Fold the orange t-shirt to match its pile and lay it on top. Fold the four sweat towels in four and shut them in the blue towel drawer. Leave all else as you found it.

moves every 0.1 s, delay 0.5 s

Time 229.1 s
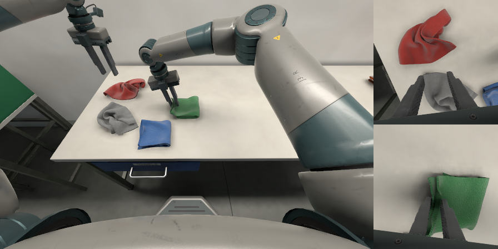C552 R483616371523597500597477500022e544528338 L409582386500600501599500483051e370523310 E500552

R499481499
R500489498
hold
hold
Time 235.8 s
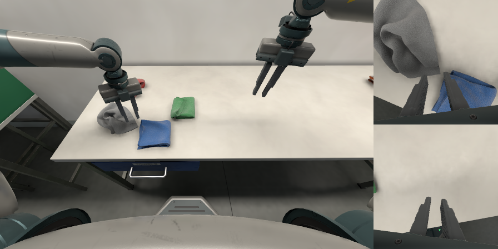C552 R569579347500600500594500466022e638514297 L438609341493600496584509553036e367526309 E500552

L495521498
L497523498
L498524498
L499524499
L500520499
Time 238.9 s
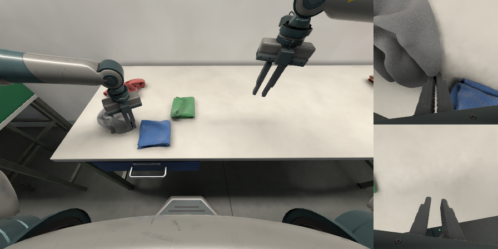C552 R569579347500600500594500466022e638514297 L434623340493600496584508553005e364533309 E500552

hold
L496495499500500499500
L492486500501501499500
L488473502501502498500
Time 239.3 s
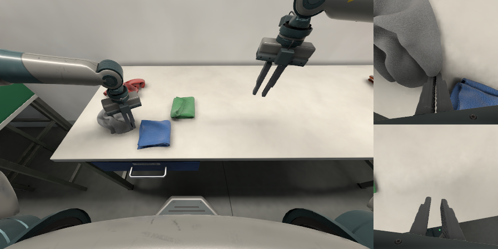C552 R569579347500600500594500466022e638514297 L434623339492600496584509553004e364533309 E500552

L485462503502503498500
L483451504502505498500
L482445505502507498500e486479476
L480440507502510498500
L479438508503513498500
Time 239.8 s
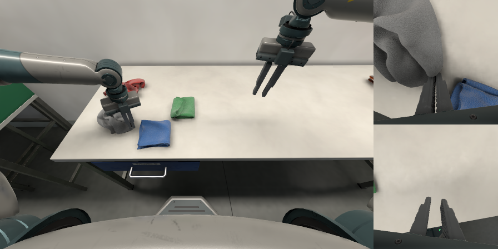C552 R569579347500600500594500466022e638513297 L432621339493600496585508552004e362532306 E500552

L479437509503515498500
L479437509503515498500
L481438509503515499500e495483484
L484439509503515499500e498482487
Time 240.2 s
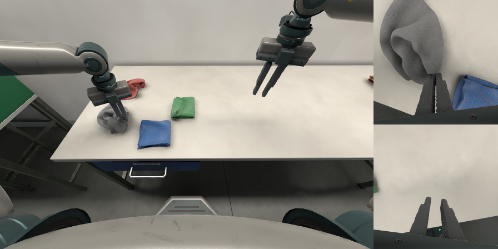C552 R569579347500600500594500466022e638513297 L427607341495600498588505548004e357526298 E500552

L489443507503516499500e501482491
L493446505503517500500e503483494
L496451503503518501500e505484497
L498453502504520502500e506484499
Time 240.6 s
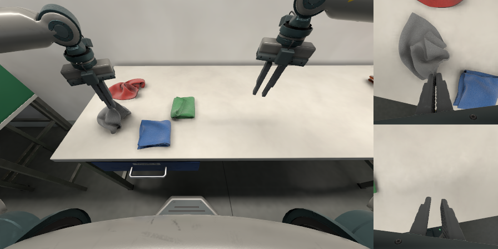C552 R569579347500600500594500466022e638513297 L421587344498600502594501534004e354522291 E500552

L499456502504521502500e507485500
L500459501504521503500e507485500
L500461501503521503500
L500462501504521503500
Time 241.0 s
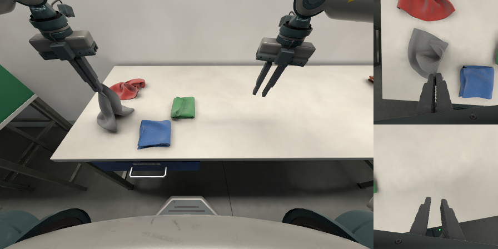C552 R569579347500600500594500466022e638514297 L417570347500600505598499518004e354516288 E500552

L500463502504521503500
L500464501504521503500
L500465501504522503500
L501465501503522503500e507487500
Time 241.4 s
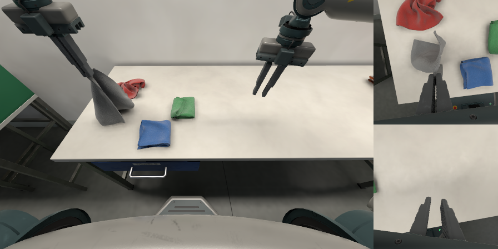C552 R569579347500600500594500466022e638514297 L417556348499600510600501496004e355512287 E500552

L501465502503522503500e508483497
L502465501503521503500e509479495
L504465501504521503500e510479495
L506465501504521504500e511477495
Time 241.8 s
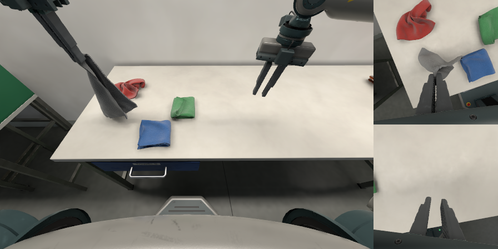C552 R569579347500600500594500466022e638513297 L417545348499599514596505474004e357508287 E500552

L510466500504521505500e514475496
L514467499504521505500e516475498
L518467499504521505500e517474497
L520467498504521505500e519474497
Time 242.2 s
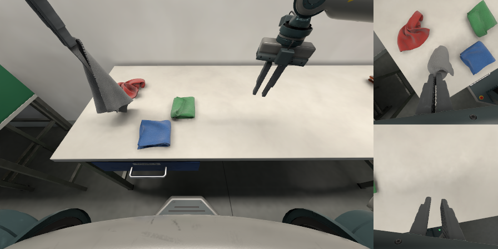C552 R569579347500600500594500466022e638513297 L417534349500599517587509452004e360502286 E500552

L521469498504520505500e519476498
L520472498504518504500e517481501
L518477498503515503500e515486503
L515482498502512502500
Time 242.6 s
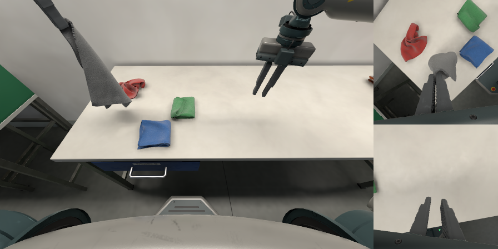C552 R569579347500600500594500466022e638514297 L420524350499598521574515434004e364495285 E500552

L509488498502508502500
L505493498501505501500
hold
hold
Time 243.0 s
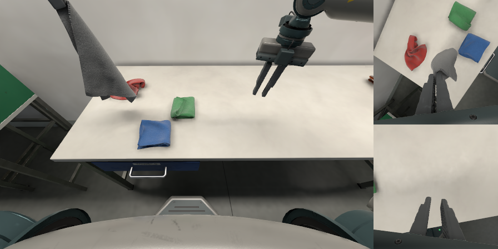C552 R569579347500600500594500466022e638513297 L426515349499597525558521421004e369488284 E500552

hold
hold
hold
hold
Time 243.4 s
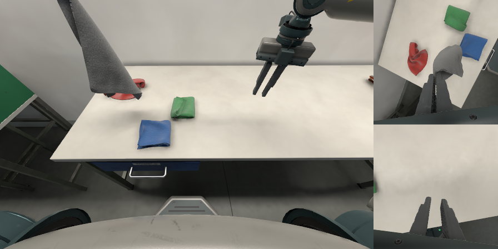C552 R569579347500600500594500466022e638513297 L429511349500596526550523417004e371486284 E500552

hold
hold
hold
B500497500
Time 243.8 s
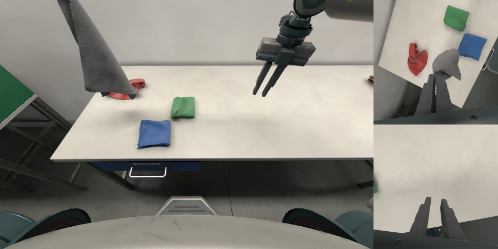C552 R569579347500600500594500466022e638513297 L429511349500597526550523416004e371486284 E500552

B499489500
B498478500
B496467500
B495457500
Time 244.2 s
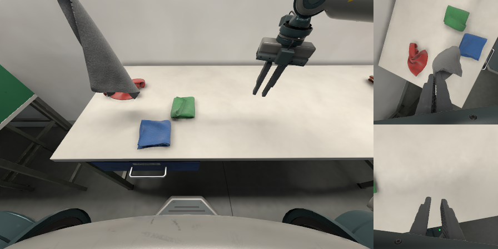C552 R569579347500600500594500466022e638513297 L429511349500597526550523416004e371486284 E500552

B495449500
B494442501
B493436501
B493432501
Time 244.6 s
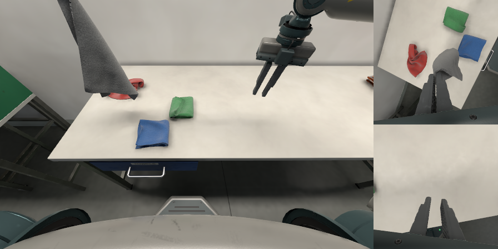C552 R570579347500600500594500466022e641513297 L429512349501597526550522416004e374486284 E500552

B493430500
B493429500
B493430500
B493433500
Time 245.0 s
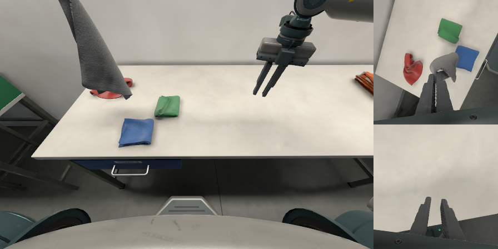C552 R569579347500600500594500466022e642513297 L429511349500597526550523416004e375486284 E500552

B493438500
B494443501
B495450501
B496459500
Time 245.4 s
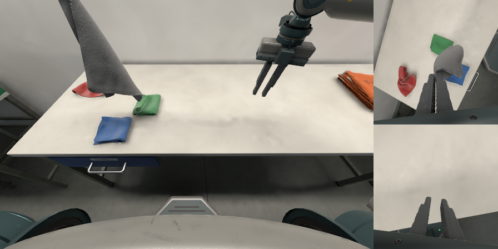C552 R569579347500600500594500466022e641513297 L429511349500597526550523416004e374486284 E500552

B497469500
B498480500
B499490500
hold
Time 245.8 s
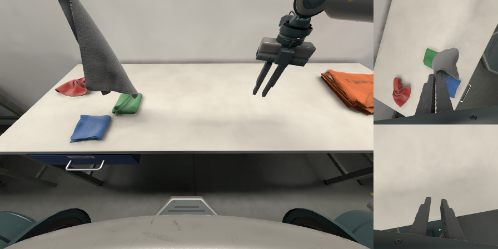C552 R569579347499600500594500466022e640513297 L429511349500596526550523417004e373486284 E500552

hold
hold
hold
hold
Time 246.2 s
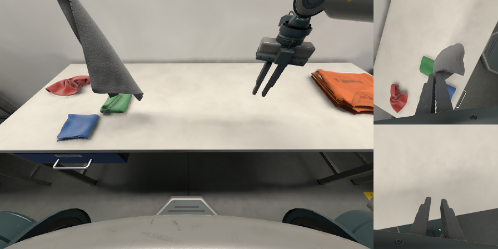C552 R569579347499600500594501466022e637513298 L429511349500597526550523417004e370486284 E500552

hold
hold
hold
hold
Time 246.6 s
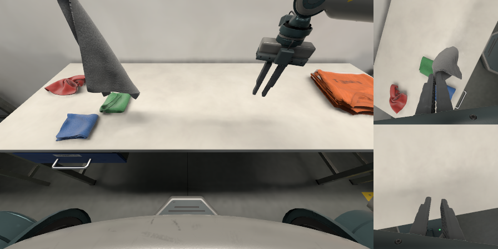C552 R569579347500600500594500466022e638513297 L429511349500597526550523416004e371486284 E500552

hold
R498500499501499503500 L504500499500502501500
R495500499501498505505 L508501500500504501500
R491501499502496509500 L515502502500506502500
